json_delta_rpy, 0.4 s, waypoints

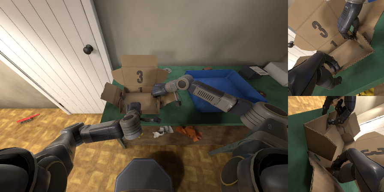R 542 -88 39, 43 0 -90, 0 100 0, 0, tips 15 38 124, 23 51 124, 7 51 125, -10 43 56, -22 41 51. L 401 37 44, 21 1 -98, -98 -5 -21, 21, tips 15 -29 125, 24 -65 125, 6 -65 125, -10 -40 66, -22 -39 59. Base. Head 0 50. Camera 110 0 553, 64 0 -77, 0 -100 0

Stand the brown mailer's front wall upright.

{"right": {"position": {"x": -0.3, "y": -1.1, "z": -2.9}, "rotation": {"roll": -0.4, "pitch": 0.6, "yaw": -0.1}, "thumb": {"thumb_x": 8.7, "thumb_y": 26.8, "thumb_z": -12.9}, "index": {"index_x": -2.9, "index_y": -11.2, "index_z": -5.3}, "middle": {"middle_x": -2.8, "middle_y": -13.7, "middle_z": -7.6}, "ring": {"ring_x": -0.3, "ring_y": -0.6, "ring_z": 0.1}, "little": {"little_x": 1.2, "little_y": -1.8, "little_z": 1.7}}, "left": {"position": {"x": 0.8, "y": -1.1, "z": 1.4}, "grip": 0.06, "thumb": {"thumb_x": 0.1, "thumb_y": -7.6, "thumb_z": 0.0}, "index": {"index_x": 0.0, "index_y": 7.9, "index_z": 0.1}, "middle": {"middle_x": 0.0, "middle_y": 7.9, "middle_z": 0.1}, "ring": {"ring_x": -0.1, "ring_y": 0.0, "ring_z": 0.0}, "little": {"little_x": 0.2, "little_y": 0.0, "little_z": 0.1}}, "base": {"forward": 0.0, "left": -0.2, "turn_left": 0.0}}
